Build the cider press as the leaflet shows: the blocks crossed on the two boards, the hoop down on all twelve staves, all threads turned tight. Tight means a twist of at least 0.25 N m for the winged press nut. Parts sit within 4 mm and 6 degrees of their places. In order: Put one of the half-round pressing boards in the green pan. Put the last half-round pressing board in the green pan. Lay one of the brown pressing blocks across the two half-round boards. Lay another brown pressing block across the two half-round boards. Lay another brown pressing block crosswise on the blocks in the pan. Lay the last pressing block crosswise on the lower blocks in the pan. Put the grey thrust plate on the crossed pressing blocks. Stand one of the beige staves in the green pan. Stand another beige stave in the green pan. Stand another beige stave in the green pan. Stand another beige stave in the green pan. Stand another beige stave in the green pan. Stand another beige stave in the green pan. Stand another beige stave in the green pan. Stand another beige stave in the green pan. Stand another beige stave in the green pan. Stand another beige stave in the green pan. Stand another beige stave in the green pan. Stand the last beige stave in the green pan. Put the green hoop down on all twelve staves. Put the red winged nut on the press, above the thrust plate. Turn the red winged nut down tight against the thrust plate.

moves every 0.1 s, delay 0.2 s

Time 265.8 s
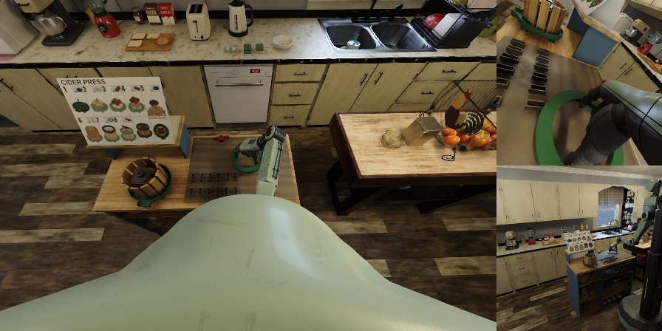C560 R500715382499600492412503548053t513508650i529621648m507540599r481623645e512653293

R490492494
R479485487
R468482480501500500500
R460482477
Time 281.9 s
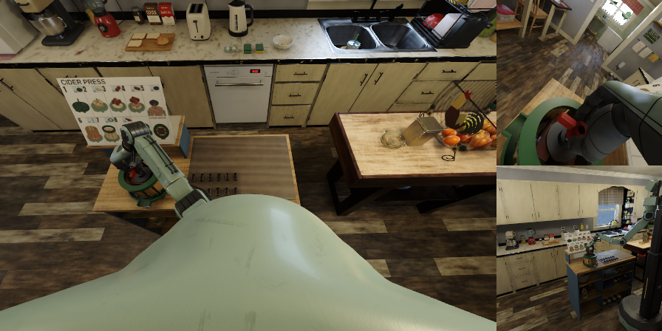C560 R373684351501600502400501502024t520535648i527578650m505579650r484573646e460643292

R500503500500501500500
R500501500500505500500
R500500500500512500500
R500500500500522500500t502523493m501490497
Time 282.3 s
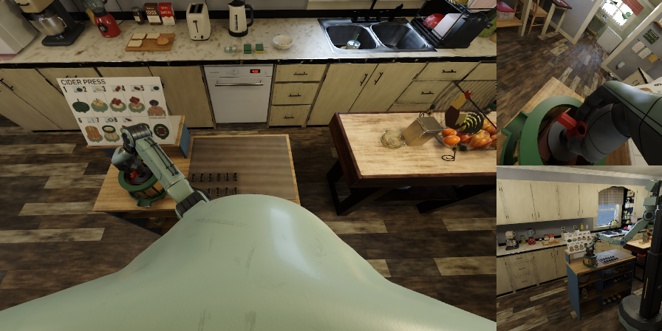C560 R373686351501600503400500502024t520535648i527578650m505579650r484573646e460644291

R499500500500530499500
R499500500500533499500
R499500500501534500500
R499500500501534500500
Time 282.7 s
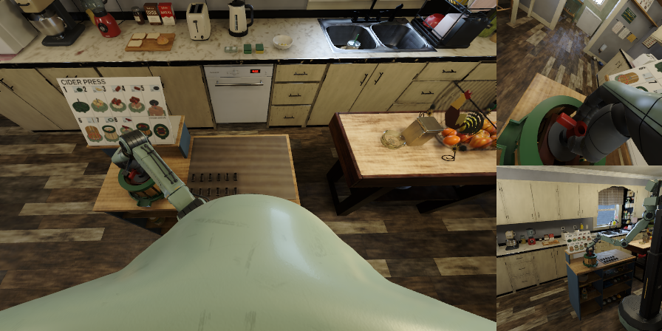C560 R372686351501600502405501532025t520535648i527578650m506579650r484573646e461648286

R499500500500533500500
R499500500500533500500
R499500500500533499500
R499500500500533499500
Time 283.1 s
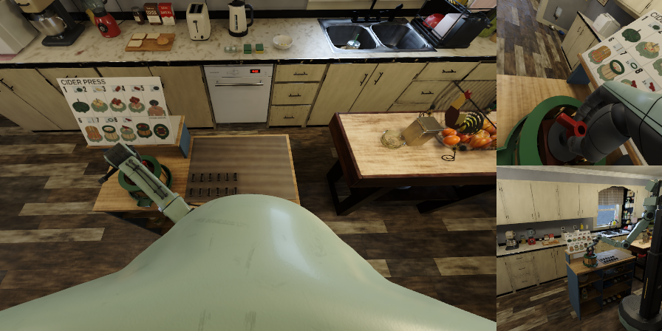C560 R372686351502600501434500575025t519535648i527578650m506579650r484573646e460650279

R499501501500534499500
R499500501500536499500
R499500501500536499500
R499500501500533499500
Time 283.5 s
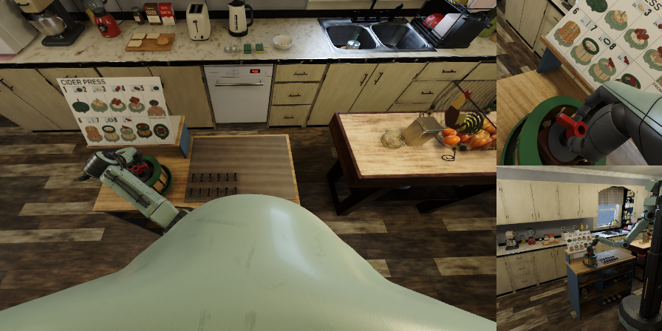C560 R371686351502600500479501598025t519534648i527577649m506579650r484573646e452646277

R499500501500528499500
R499500500500517499500
Rt504524492i499486496
Rr500496499
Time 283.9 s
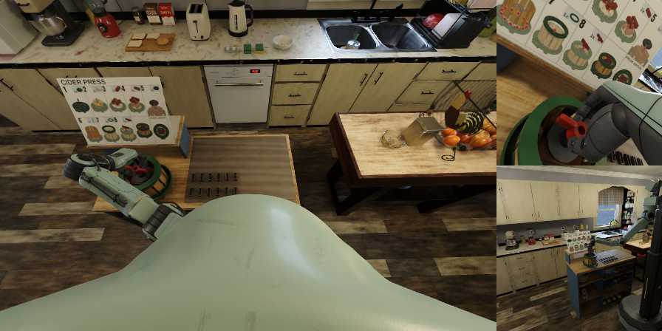C560 R371686352502600499528500596025t519534648i527577649m506579650r484573646e441637280

hold
Rt503519495i500488497m500492497r500497499
Rt501507498i500495499m500497499r500501500
Rt499500500i500500499m500501500r500502500
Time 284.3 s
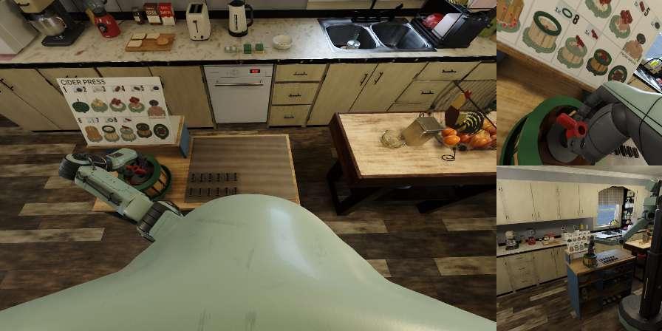C560 R371686352502600499533500595024t520535648i527578650m506579650r484571645e439636280

Rt499499500i500501500r500502500
Rm500501500r500502500
R500500500t500499500i500501500m500501500r500502500
Rt500497500i500502500m500502500r500504500
Rt500493500i499506500m500506500r500508500
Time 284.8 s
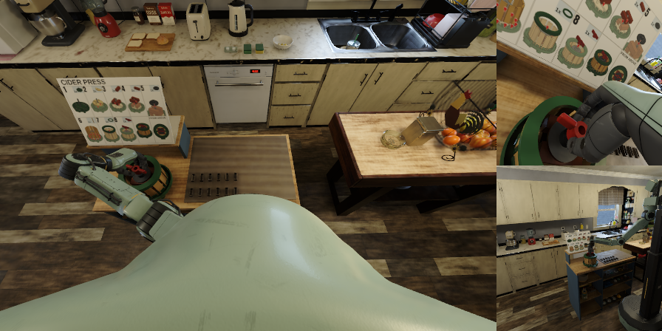C560 R371686352502600499532500595029t519533648i528580650m505581650r484574645e439636280

R500499500t500493500i500507500m500506499r500511500
R500492500i500505500m500504500r500510500
R500483500t501498500i500502500m500501500
R501479500
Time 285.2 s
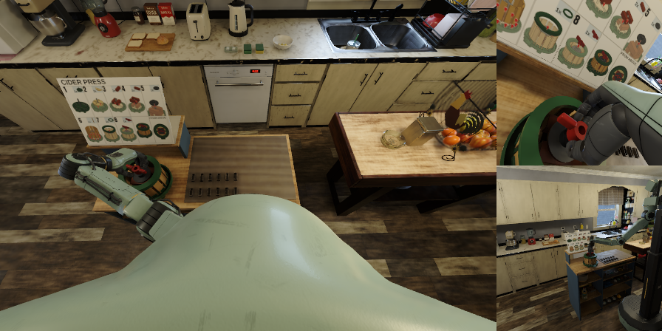C560 R371686352502600499532500595041t519526649i527586650m505587650r484583645e439636280

R501480500
R501487500
hold
R500500500
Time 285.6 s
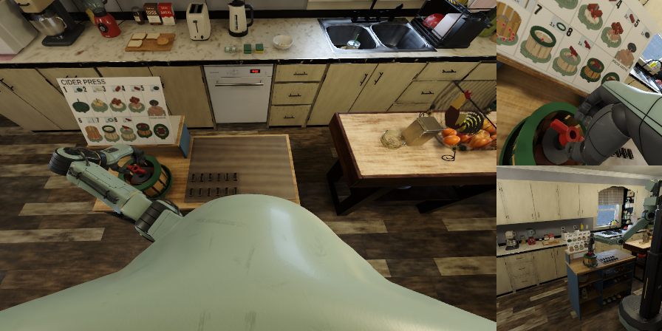C560 R371677352502600499532500595043t520525648i527587650m505587650r484587645e438635281

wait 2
Rt515507501i501512501m500504501r500501500
Rt546529493i503538497m500525504r499513502
Rt561553475i505568480m500556500r497543499
Rt548571455i506564472m500583477r496565487
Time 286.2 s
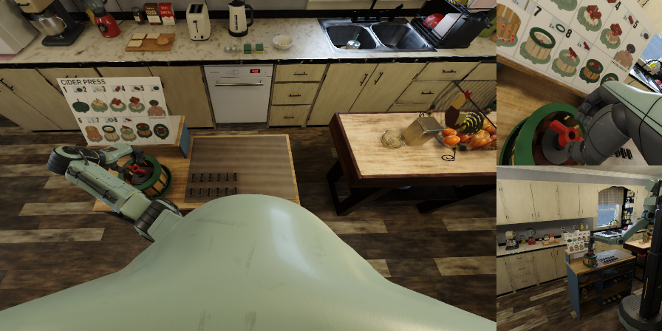C560 R371677352502600499532500595043t522526649i527589650m505588650r484587645e438635281

Rt507574446i504543473m501569470r496563477
Rt487553459i503520483r497544473
Rt485527479i501509491
Rt493505497i497494507m500496504r499507493
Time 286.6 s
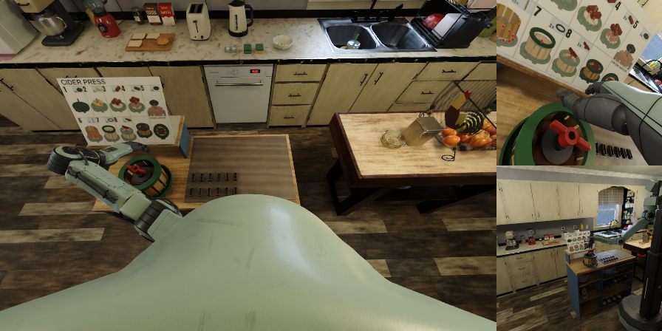C560 R371677352502600499532500595049t586597609i533661626m505669636r480650636e438635281

Rt497484512i489459529m499459523r500477516
Rt489467517i488419535m499399513r504422522
Rt476451512i492407522m502382465r508386486
Rt462445497i499429504m503416441r508405446
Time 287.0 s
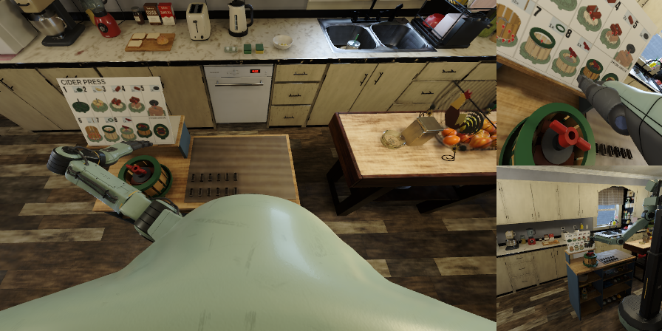C560 R371677352502600499532500595025t570621593i530659630m506671635r478666623e438635281

Rt469459493r505454439
Rt481477494i501487497m501496482r502491466
Rt493494497i501493498m500500496
R500500499500501500500t498498499i500497499m500500499r500500498
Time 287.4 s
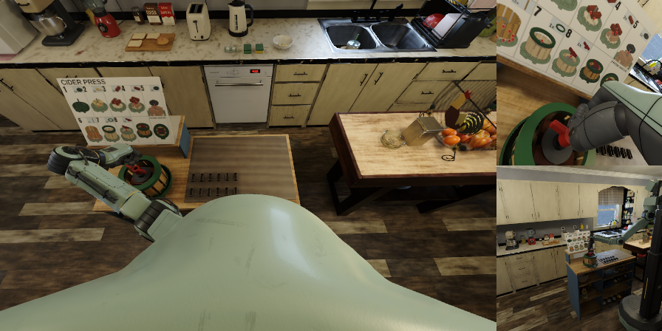C560 R371677352502600499532500595000t538561601i522566651m508553594r486549590e438635281

R496500494503504501500t498499499i500497499
R492500489507508501500t498499499
R490502485509510500500
R489503484509510500500i500499500
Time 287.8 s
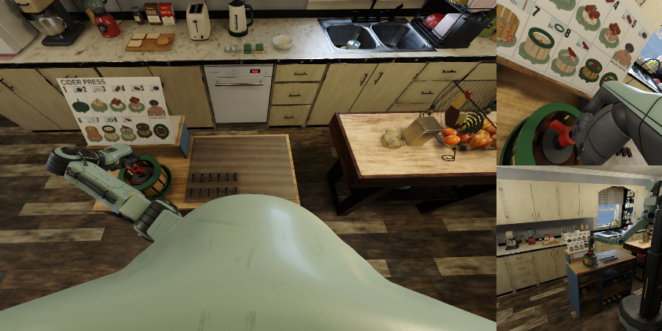C560 R370677351502600501535499594000t529554598i523560650m508553590r486548580e437635280

R491508488507508500500
R495515492504505500500
R498518496502502500500
R499516500
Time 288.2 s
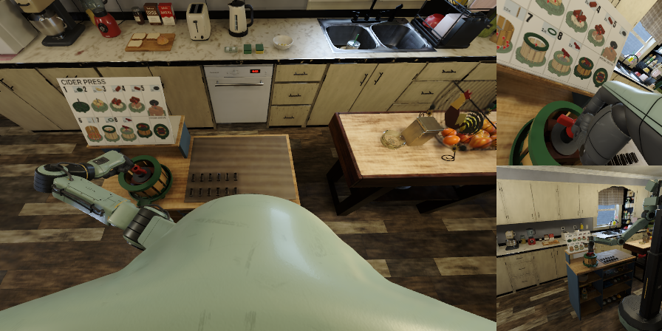C560 R366679346502599513548488587000t528553597i523558649m508552590r486548580e433632276

R496509507
R492503514
R495500525
R503500534
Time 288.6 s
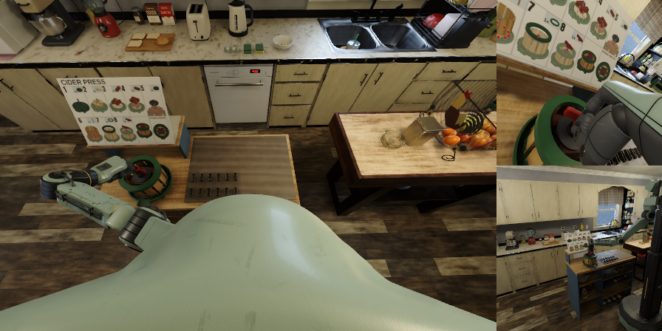C560 R365685346503599515549486586000t528553597i523558649m508552590r486548580e431631275

R517500533
R528500524
R534501510
R534500497
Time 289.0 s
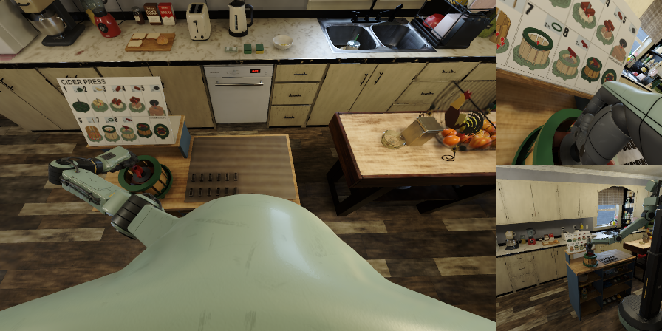C560 R366685358503599514549486586000t528553597i523557649m508552590r486548580e430626282

R530501483
R523501471
R509501464i500501500
R494501462
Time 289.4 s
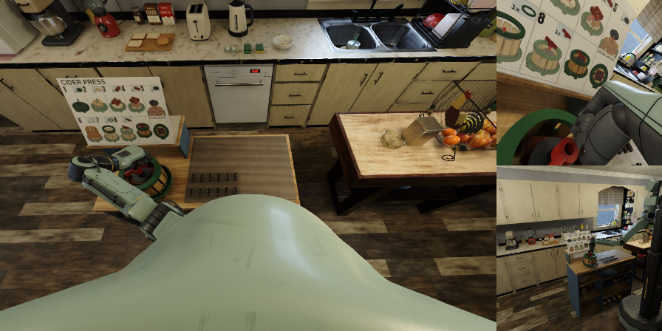C560 R380685358502599515549486586000t528553597i523557649m508552590r486548580e442639279

R480501469500501499500
R468501480i500502501
R464500494
R467500508
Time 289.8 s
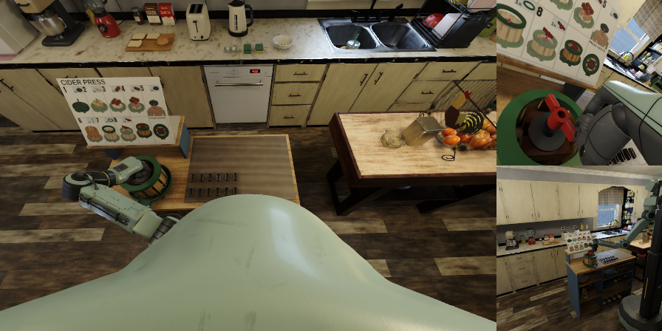C560 R379686344502599515550486586000t528553597i523558649m508552590r486548580e444643271

R474500519i499500500
R484500529
R496500535
R510500535
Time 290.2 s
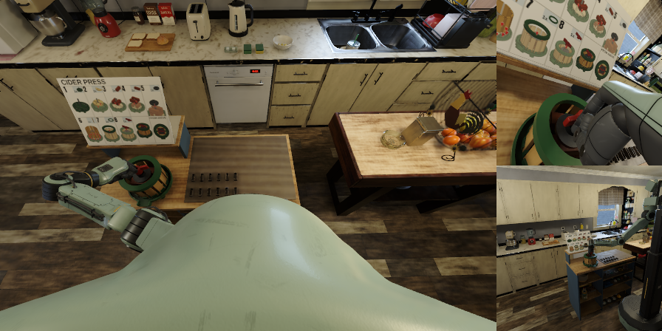C560 R365686346503599515550485585000t528553597i523559649m508552590r486548580e431631275

R522500529
R531500516i499500500
R534500503i499500500
R533501488i499500500
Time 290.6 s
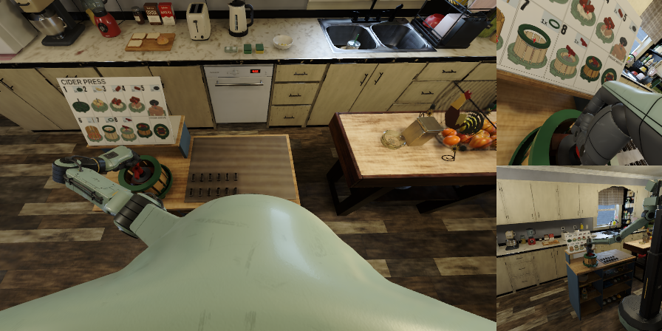C560 R368686359503599514550486586000t528553597i523558649m508552590r486548580e431626283

R528501476i500501500
R516501467i500501500
R501501462i500499500
R485501466i500501500
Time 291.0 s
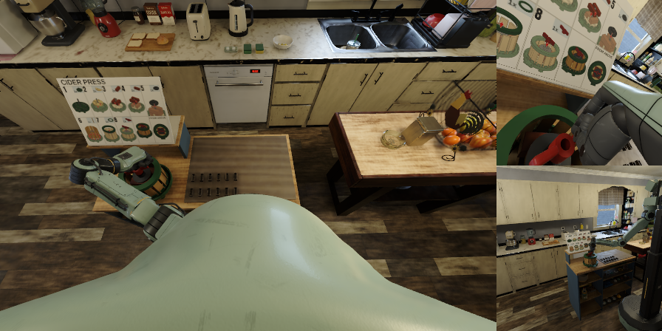C560 R381686356502599515550486586000t528553597i523558649m508552590r486548580e444641277

R473501474
R466500488i500499500
R464501502i499502501
R470500515
